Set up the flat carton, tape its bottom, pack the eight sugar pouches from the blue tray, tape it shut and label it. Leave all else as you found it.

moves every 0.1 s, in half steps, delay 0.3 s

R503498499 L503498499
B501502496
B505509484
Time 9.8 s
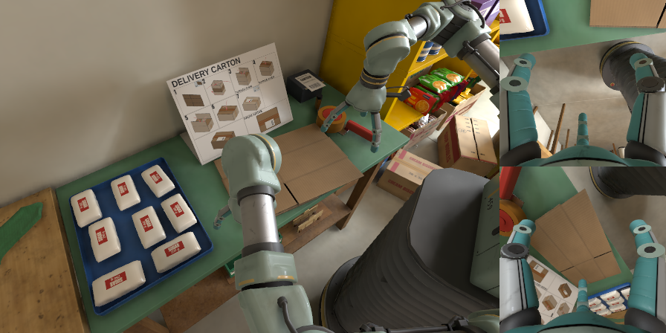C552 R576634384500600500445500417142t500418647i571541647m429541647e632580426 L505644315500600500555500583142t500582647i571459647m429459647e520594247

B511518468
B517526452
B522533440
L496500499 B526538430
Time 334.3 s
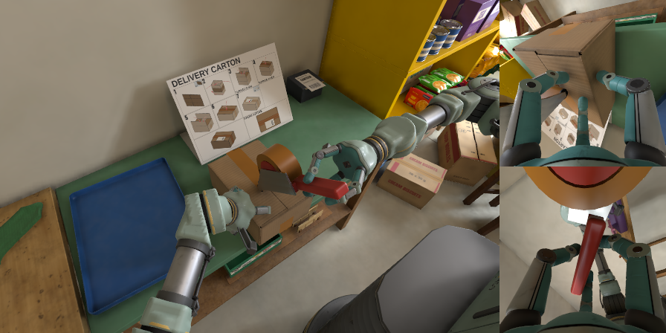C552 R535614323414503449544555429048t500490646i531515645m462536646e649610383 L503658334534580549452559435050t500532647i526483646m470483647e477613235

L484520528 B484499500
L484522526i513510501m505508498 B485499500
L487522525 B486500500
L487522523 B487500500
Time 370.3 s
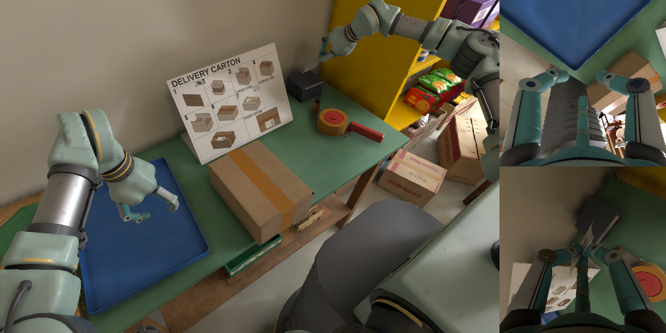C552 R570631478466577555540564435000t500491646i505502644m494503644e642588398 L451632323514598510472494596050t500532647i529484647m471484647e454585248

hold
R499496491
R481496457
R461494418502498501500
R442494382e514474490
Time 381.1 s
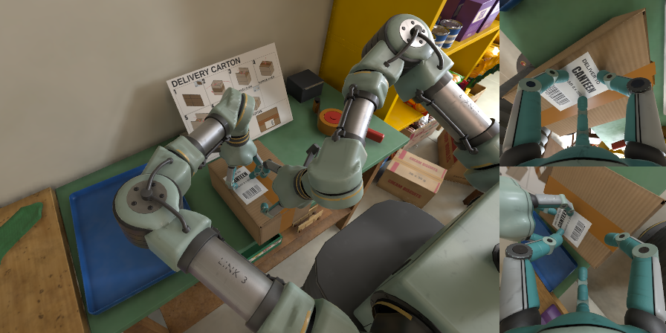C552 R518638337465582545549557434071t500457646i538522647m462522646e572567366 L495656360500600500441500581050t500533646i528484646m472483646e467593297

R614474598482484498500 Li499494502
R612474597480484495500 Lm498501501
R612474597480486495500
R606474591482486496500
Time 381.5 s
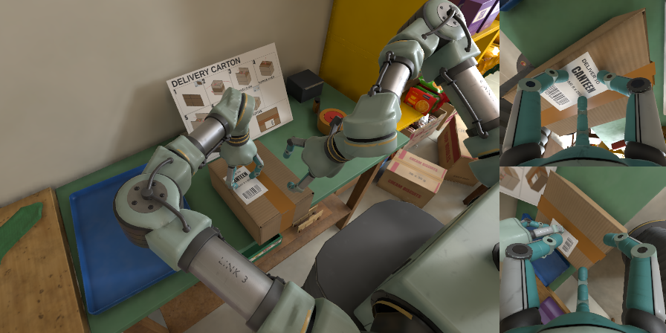C552 R534633350464587534556549433070t500457646i538522647m462522646e594567382 L495656360500600500441500581050t500533646i529484646m472483646e467593297

R596476583484488497500
R578480566486490497500
R557486550490492499500
R536490530
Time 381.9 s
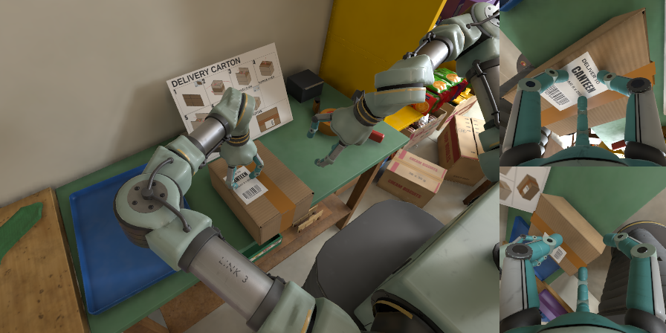C552 R551629364463590522562541433070t500457646i537522647m462522646e625573393 L496656360500600500441500581050t500533646i529484646m472483646e467593296

R518494515 Lm497501501
Lm497501502
Li498493502m496501502
hold
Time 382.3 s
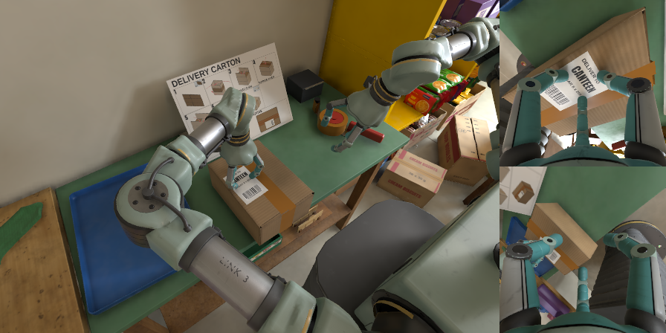C552 R560627372463592515565537434070t500457646i537522647m462522646e644578394 L496656360500600500441500581050t500533646i529484646m472483646e467593296

hold
hold
hold
R499500502 Lm495501501
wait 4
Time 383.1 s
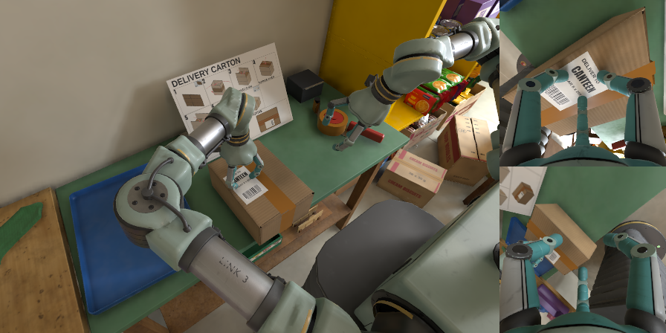C552 R561627373463592515565537434070t500457646i537522647m462522646e645578394 L496655360500600500441500581050t500533646i529484647m472483647e467593296

L501504496
L500492500
L492484510m495501501
L486482522
L479486529m501500500
L478496531i501504499m503499499
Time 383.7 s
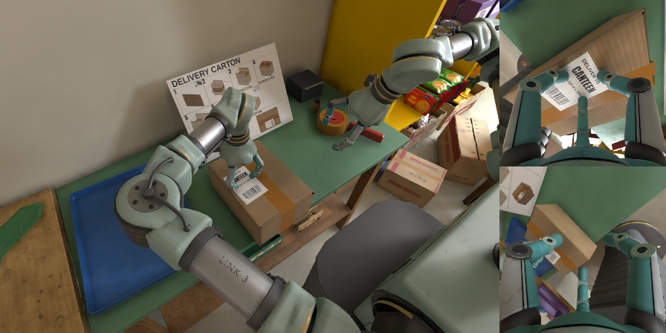C552 R561627373463592515565537434070t500457646i537522647m462522646e645578394 L495655360500600499441501581051t500533646i528483647m470484647e467593296

L482512521i501506498m504499499
R499498497 L490524511
L497524503
L500518500i501501500
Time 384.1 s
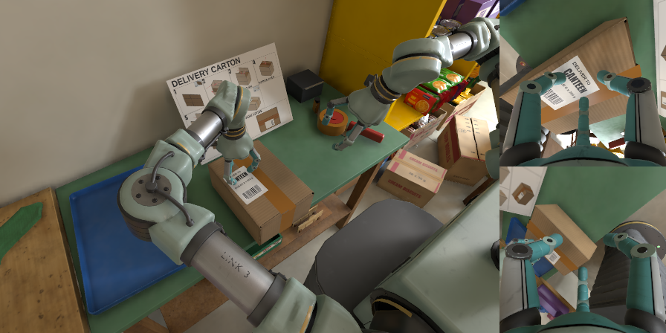C552 R561627373463592515565537434070t500457646i537522647m462522646e645578394 L493654364500600500441500581053t500533646i527478648m469484647e468592298

hold
L499512497
L499498497i500501501
L500484494
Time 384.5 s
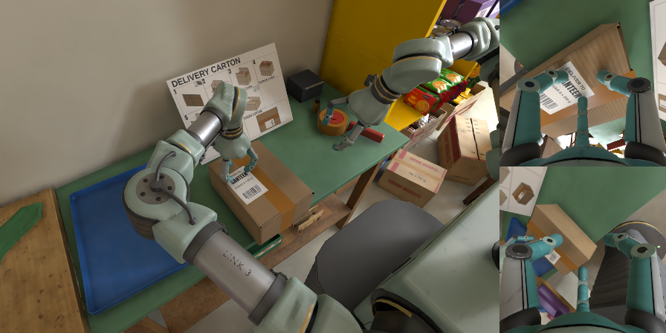C552 R561627373463592515565537434070t500457646i537522647m462522646e645578394 L492656366500600500441500581050t500533646i528483646m471483646e469593299

L516480474m500500501
L533478448
L553482423
L559490413
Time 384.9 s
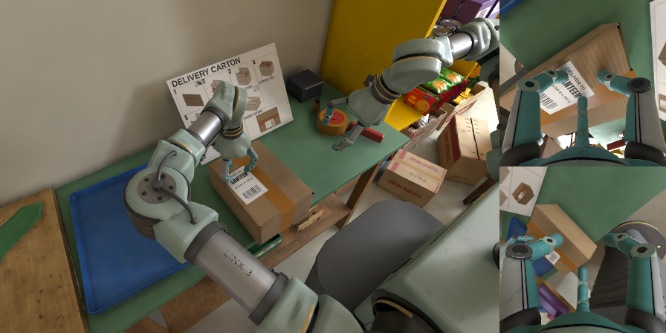C552 R561627373463592515565537434070t500457646i537522647m462522646e645578394 L492655366500600499441500581050t500533646i528483646m471483646e469593300

L552502427
L535514449
L518526473
L508530488
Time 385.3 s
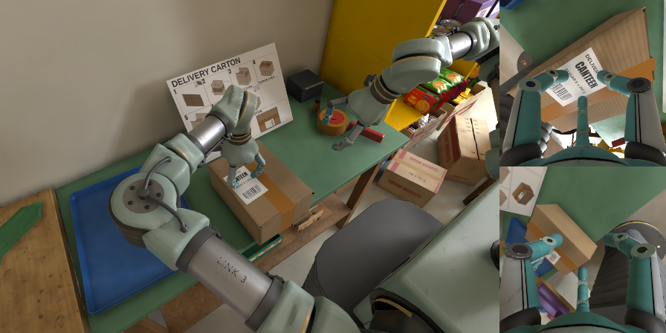C552 R561627373463592515565537434070t500457646i537522647m462522646e645578394 L498653357500600500441500581050t500533646i529484647m472483647e466591294

L504524495
hold
Li499499501
Li499498501
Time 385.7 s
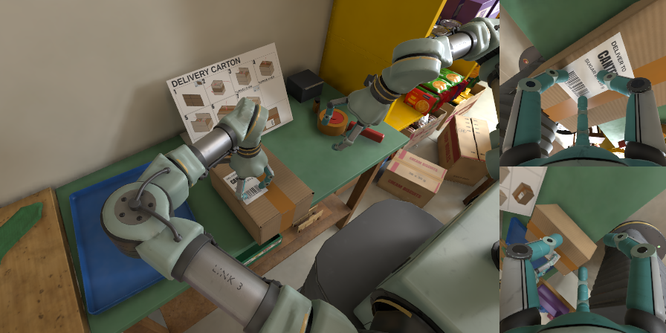C552 R561627373463592515565537434070t500457646i537522647m462522646e645578394 L502655351500600500441500581050t500533646i529484646m472484647e464593292

Lt500499500
Lm499499500
L499512496t500505500i503495501m494496500
L499482496t500515500i512490501m485491500
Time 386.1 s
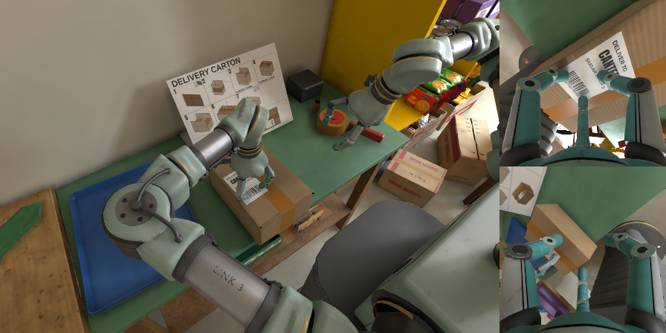C552 R561627373463592515565537434070t500457646i537522647m462522646e645578394 L502656351500600500441500581050t500533646i529485646m472484646e464593292

L498446495t500517500i514488501m483490500
L489418483501504498500t500514500i515488501m485491500
L475402468505508498500t500502500i504498500m497498500
L453414436506516494500t500497501i499503500m503502501
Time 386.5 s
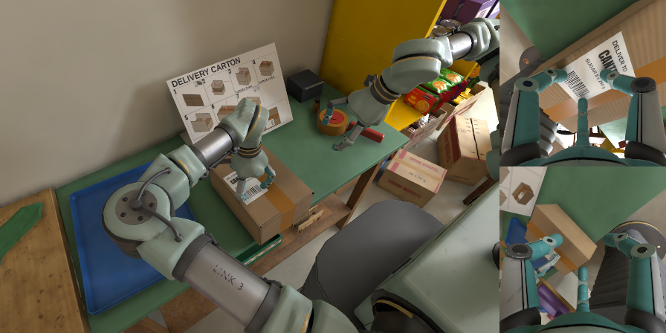C552 R561627373463592515565537434070t500457646i537522647m462522646e645578394 L502655351500600500441500581067t500542646i534480646m464479646e464593292

L429430413509522493500i497504500
L414444395510526491500t500498500
L406448388510530489500m502501500
L407450386510530489500
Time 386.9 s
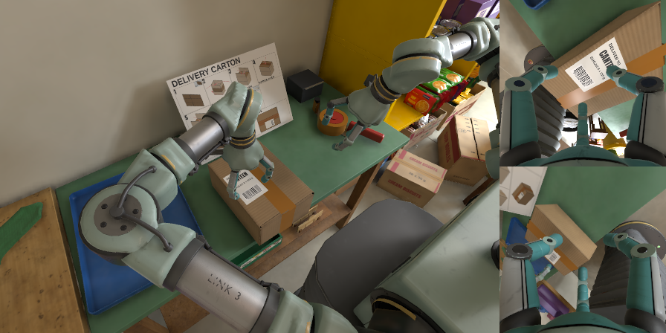C552 R561627373463592515565537434070t500457646i537522647m462522646e645578394 L498642346502600502445499584081t500547647i542475647m458476647e463585286

L408450389510530489500
L416454396510528491500
L427458408507524492500
L445468429505518493500
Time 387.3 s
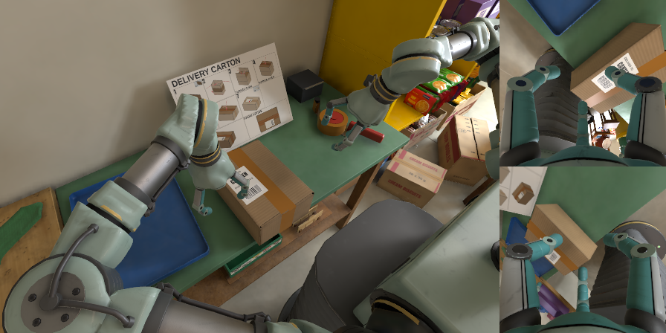C552 R560627373463592515565537434070t500457646i537522647m462522646e645578394 L484634329508599507458497591077t500546647i540477647m460477647e455584263

L460478452503512497500
L478486473
L491492488500504500500
hold
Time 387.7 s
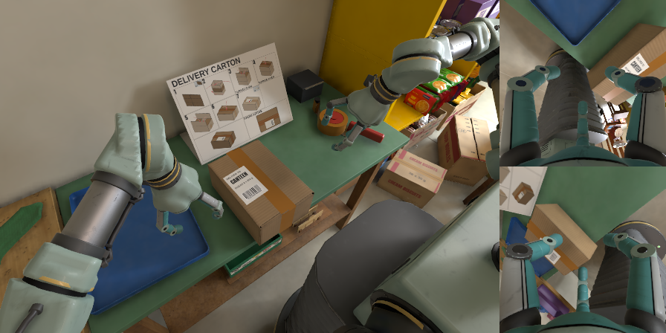C552 R560627373463592515565537434070t500457646i537522647m462522646e645578394 L473628316514599510470494595077t500546647i540477647m460477647e454585243

hold
R503498499 L503498499
hold
hold
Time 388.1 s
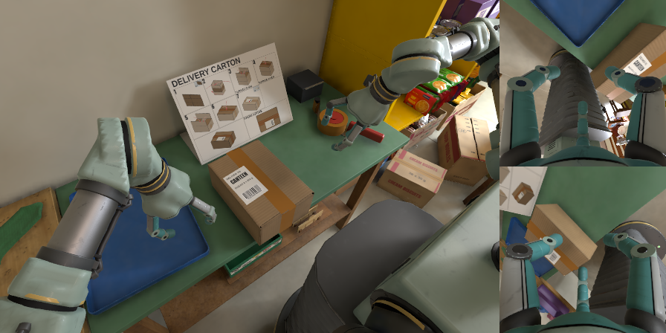C552 R560627373463592515565537434070t500457646i537522647m462522646e645578394 L471627313514598510472494596077t500546647i540477647m460477647e454585239

hold
hold
hold
hold
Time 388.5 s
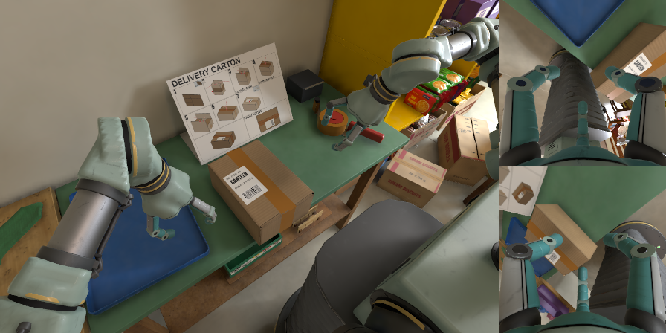C552 R560627373463592515565537434070t500457646i537522647m462522646e645578394 L471627313514598510472494596077t500546647i540477647m460477647e454585239

hold
hold
hold
hold
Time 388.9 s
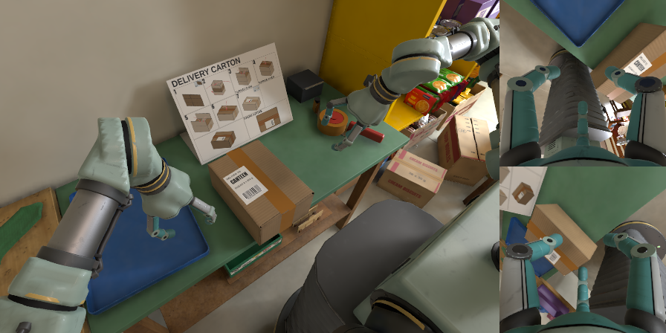C552 R560627373463592515565537434070t500457646i537522647m462522646e645578394 L471627313514598510472494596077t500546647i540477647m460477647e454585239

done
